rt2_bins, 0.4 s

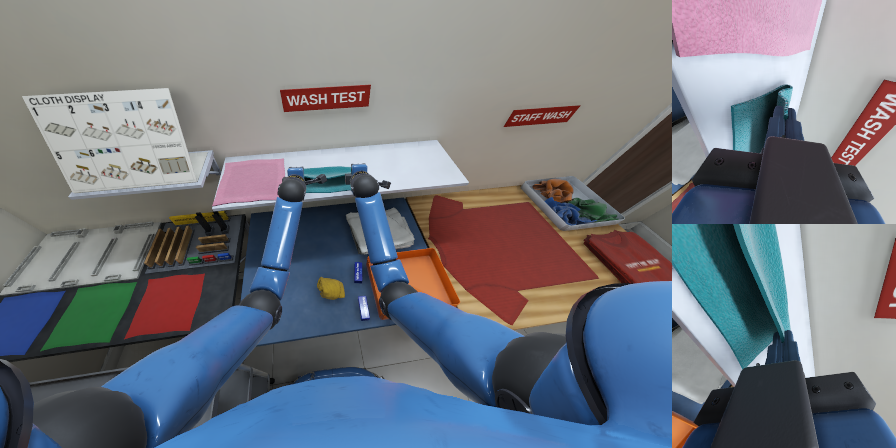R 770 -152 1210, 88 -4 -48, 48 -2 88, 3. L 776 57 1209, 88 -5 -47, 47 -3 88, 6. Base. Head -6 52. Camera 105 -8 1761, 61 -7 -79, -11 -99 0

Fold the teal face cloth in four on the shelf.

0 122 128 124 129 123 128 255 123 128 123 127 123 128 255 128 128 128 128 128
